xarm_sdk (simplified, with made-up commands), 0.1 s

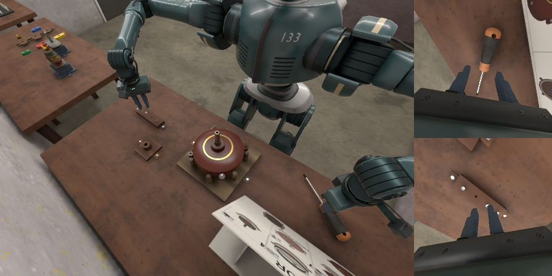R 374 -370 81, 0 0 -100, 78 -63 0, 20. L 300 362 76, -10 5 -99, 81 -58 -12, 50. Base. Camera 604 220 623, -39 -41 -82, -64 77 -8
right.set_servo_cartesian([374.0, -370.3, 80.7, 179.9, 0.0, 50.9])
right.set_gripper_position(152)
left.set_servo_cartesian([300.1, 362.3, 76.2, -173.3, 0.9, 54.5])
left.set_gripper_position(388)
base.move(0.0, 0.0, 0.0)

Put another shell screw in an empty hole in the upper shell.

right.set_servo_cartesian([370.5, -383.9, 62.2, 179.8, 0.2, 45.6])
left.set_servo_cartesian([300.0, 362.5, 76.1, -173.3, 0.9, 54.5])
base.move(-0.1, 0.0, 0.0)
